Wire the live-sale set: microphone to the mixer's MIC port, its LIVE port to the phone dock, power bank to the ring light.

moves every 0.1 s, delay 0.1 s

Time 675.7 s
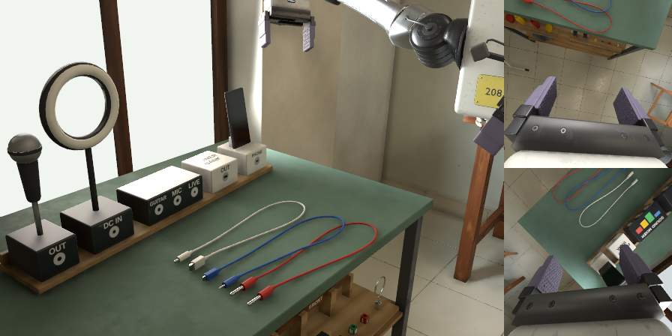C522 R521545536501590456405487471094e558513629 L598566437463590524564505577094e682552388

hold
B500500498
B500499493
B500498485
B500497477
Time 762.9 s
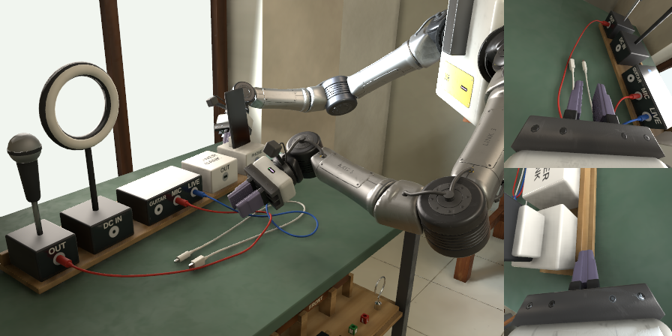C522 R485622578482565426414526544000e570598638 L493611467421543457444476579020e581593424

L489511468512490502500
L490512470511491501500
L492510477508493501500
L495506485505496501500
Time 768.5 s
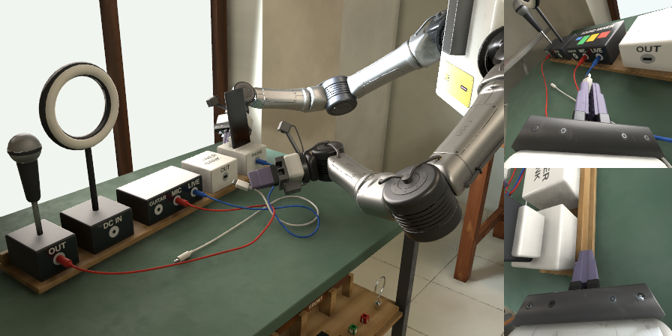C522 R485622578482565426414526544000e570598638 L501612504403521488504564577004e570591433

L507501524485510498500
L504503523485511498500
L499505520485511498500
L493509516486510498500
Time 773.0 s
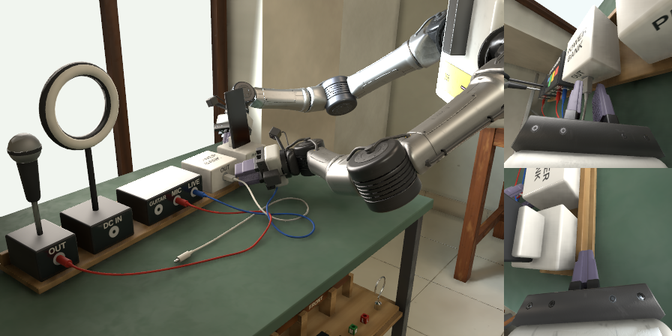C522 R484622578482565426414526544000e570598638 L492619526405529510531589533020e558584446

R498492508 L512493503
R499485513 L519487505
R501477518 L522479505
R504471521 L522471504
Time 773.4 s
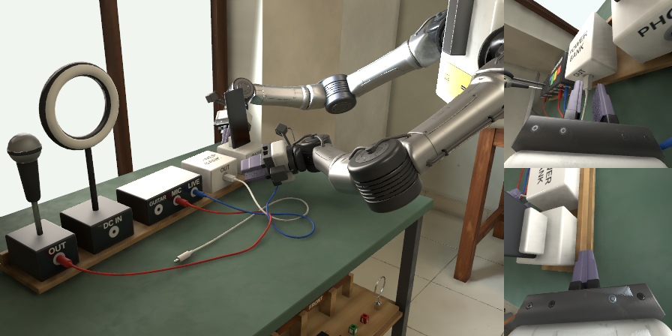C522 R484619581482565426414526544000e570596640 L497616528405529510531589533020e558584445

R509468524 L515469498502497500500
R515467528 L507475491505494500500
R520470530 L499486485508490500500
R523475529 L493496480510487499500
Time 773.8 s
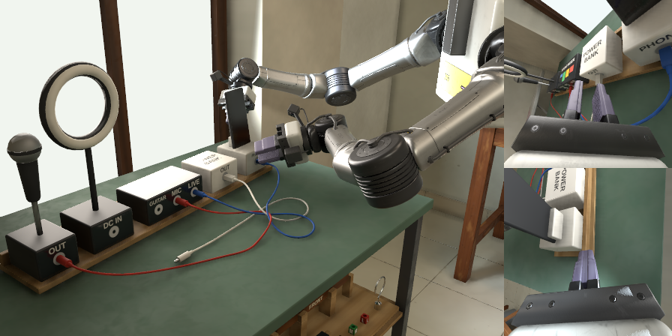C522 R488605592482565426414526544000e573592649 L504604527405529507529588538020e558581443

R521481524 L489502476512485499500
R514488517 L487503474512485499500
R508494509 L488503475511486500500
L488502475511486500500
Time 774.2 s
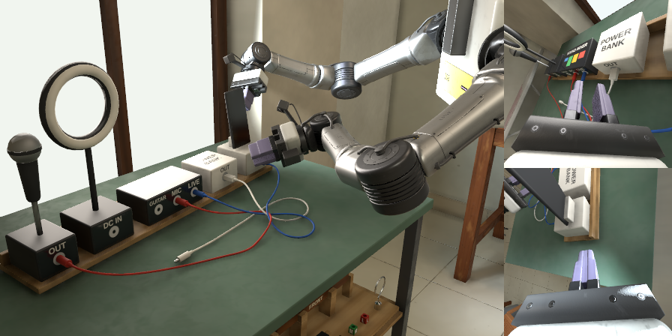C522 R496597602482565426414526544000e580590659 L500603517405531492521579557020e560583441

L489503476511485499500
L489503476512485499500
L489503476512485499500
L489504475511485499500
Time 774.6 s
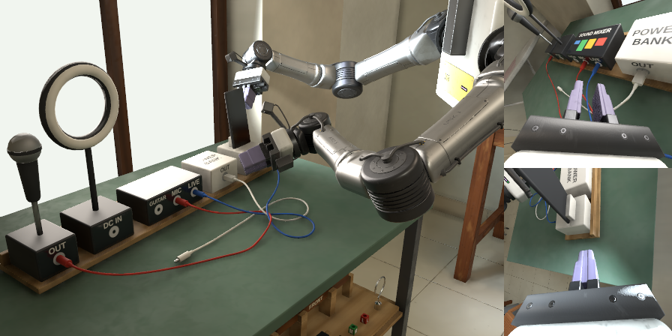C522 R497596603482565426414526544000e580590660 L495604506409534477507568573020e562586439

L489504476511486500500
L489503476512486500500
L489503476512485499500
L489503476512485499500
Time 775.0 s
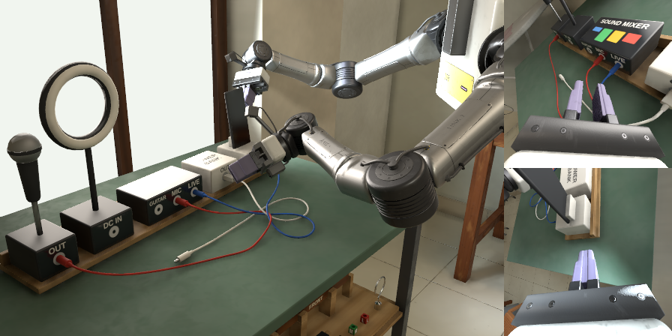C522 R497596603482565426414526544000e580590660 L491606497415539466492556583020e564588438

L489504477511485499500
L490504477511486499500
L490503477511486500500
L489503477512485500500
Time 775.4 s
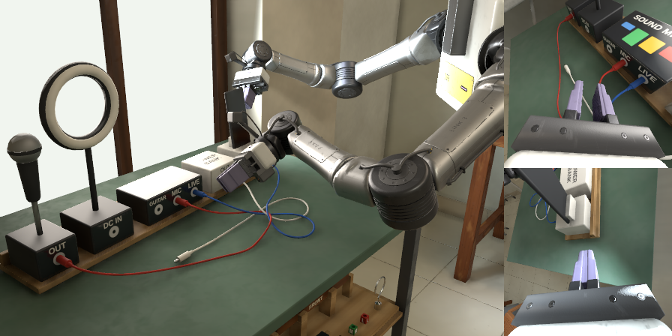C522 R497596603482565426414526544000e580590660 L485608485426549454472539588020e565589438

L489503477512485499500
L489504477512486499500
L490504477512486499500
L490504477511485499500
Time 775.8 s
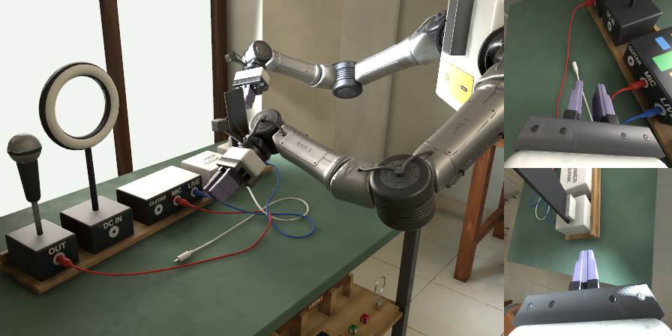C522 R497596603482565426414526544000e580590660 L481609476436557449455525585020e565589439

L490504478511485499500
L489506478511486500500
L489509477511486500500
L489513476511487499500
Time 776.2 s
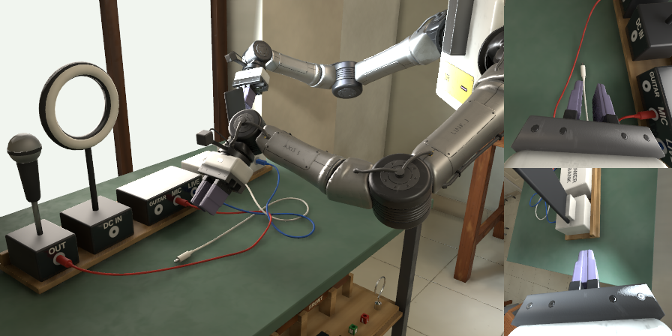C522 R497596603482565426414526544000e580590660 L476611465450568447435510575020e564589440

L490512479509489499500
L493509485506492500500
L496506492504495500500
hold
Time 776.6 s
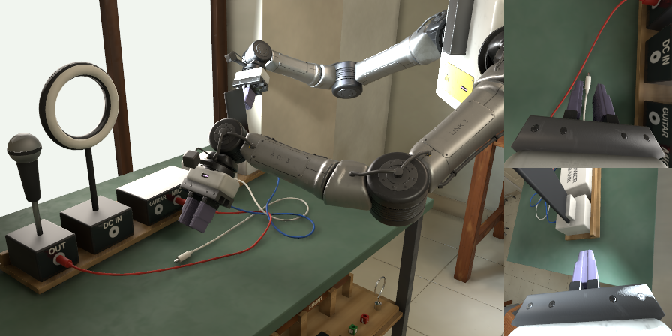C522 R497596603482565426414526544000e580590660 L472616456459576449423501564020e563589442

hold
hold
hold
L498505499
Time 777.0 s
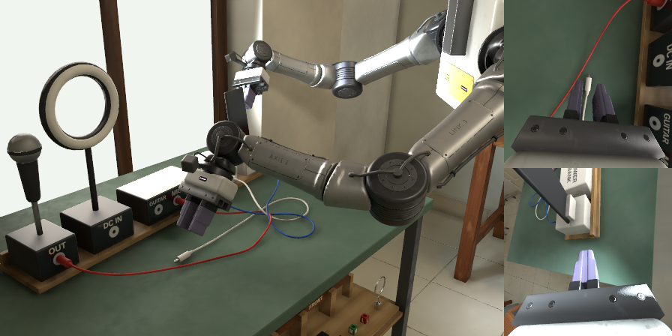C522 R497596603482565426414526544000e580590660 L471617456460577450422500562020e563590442

L496512497
L494518497
L494520497501499500500
L496517498
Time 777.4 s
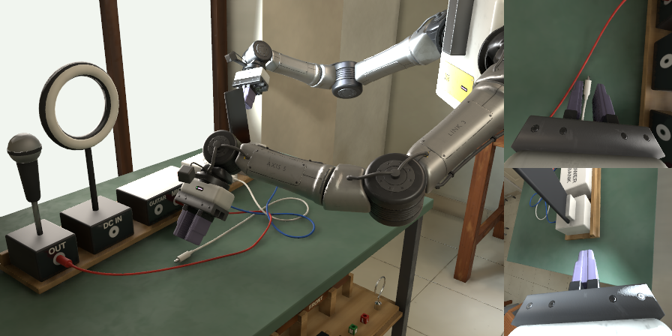C522 R497596603482565426414526544000e580590660 L469623455460577450422500562020e562590444

L498513499
L500509500
L500506501
L500503500
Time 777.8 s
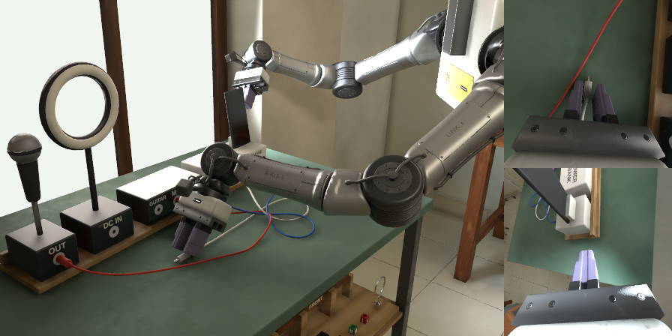C522 R497596603482565426414526544000e580590660 L469628454461577450421500562020e562592446

L500501500
L500501500500500500480
hold
hold
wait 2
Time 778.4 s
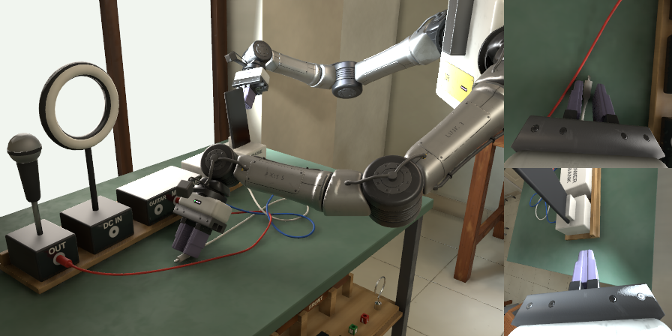C522 R497596603482565426414526544000e580590660 L469628454461577450421500562019e562592446

hold
hold
hold
L500496500499501500500
L501491499
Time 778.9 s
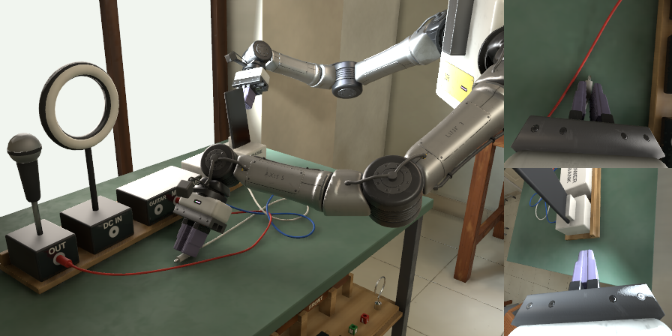C522 R497596603482565426414526544000e580590660 L469628454461577450421500562010e562592446

L501482498496504500500
L502475497493507499500
L501475496490510499500
L499481495488512499500
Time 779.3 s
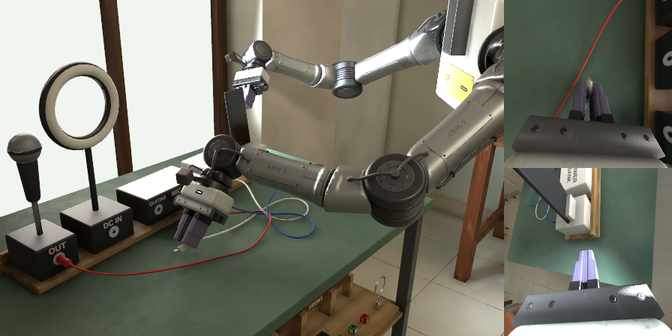C522 R497596603482565426414526544000e580590660 L469622454458574448425504566010e563590443

L496489496486513498500
L493495497486513498500
L492498497487513499500
L492499497487513499500
